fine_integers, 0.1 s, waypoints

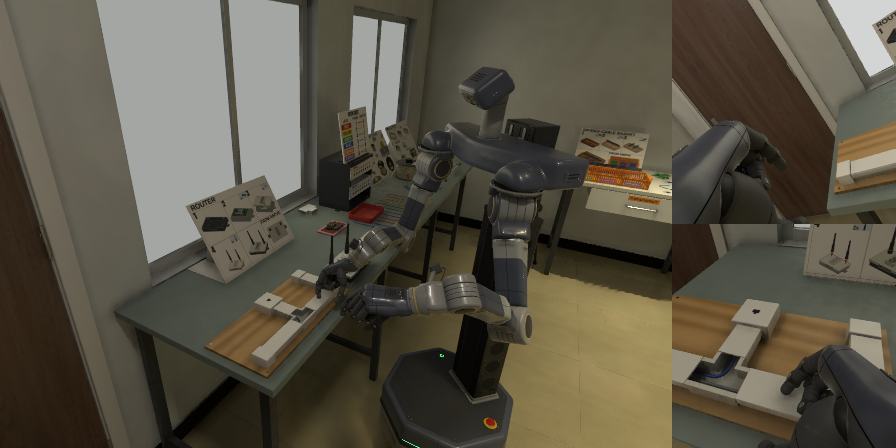R 527 20 812, 36 47 -81, 70 -70 -10, 32, tips 16 14 124, 16 79 125, 6 43 74, -10 41 63, -22 40 58. L 547 343 978, 45 -30 -84, -78 32 -53, 32, tips 15 -14 125, 15 -79 125, 6 -43 74, -10 -40 66, -21 -39 60. Base. Camera 795 1005 1530, -25 -87 -41, -96 27 3
52650,1992,81179,-25293,-10019,-7544,3216,1566,1389,12434,1555,7874,12520,622,4336,7379,-1012,4117,6341,-2178,3975,5794,54719,34324,97823,-15361,23637,-7556,3233,1484,-1395,12458,1485,-7911,12538,636,-4344,7416,-982,-3989,6606,-2111,-3873,5978,0,0,0

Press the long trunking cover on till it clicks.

52458,2045,79179,-25291,-9996,-7323,3249,1555,1402,12435,1484,7849,12545,623,4338,7392,-1012,4111,6522,-2129,3861,6002,54846,34237,97758,-15366,23645,-7535,3244,1467,-1316,12461,1547,-8010,12614,635,-4320,7390,-987,-3987,6593,-2084,-3865,5984,4,-4,5
